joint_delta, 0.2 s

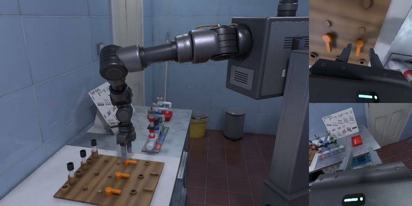R joints 81 54 -123 105 20 -7 -104, 605 -215 294, 66 67 -35, 71 -70 0, 48. L joints 72 69 -121 93 -43 -9 -16, 356 538 71, -1 0 -100, 78 -62 -1, 52. Torso joints 931. Camera -646 788 682, 88 -35 -33, -37 -93 -1

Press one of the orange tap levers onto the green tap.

R500500500499500501500500 L488501503492512501518500
